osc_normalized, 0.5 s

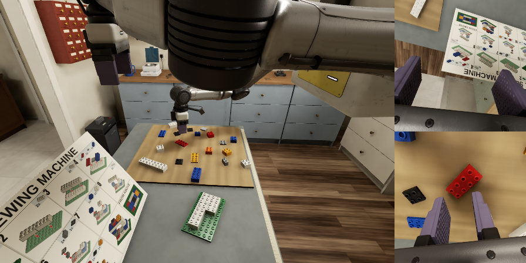R 489 -300 92, 0 0 -100, -19 98 0, 32. L 614 49 442, 0 0 -100, 0 100 0, 94. Base. Camera 437 516 549, -3 -86 -50, -100 3 0

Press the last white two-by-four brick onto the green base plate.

[0.215, -0.687, -0.050, 0.007, 0.007, 0.292, 0.33, 0.000, 0.000, 0.000, 0.000, 0.000, 0.000, -1.00, 0.000, 0.000, 0.000]
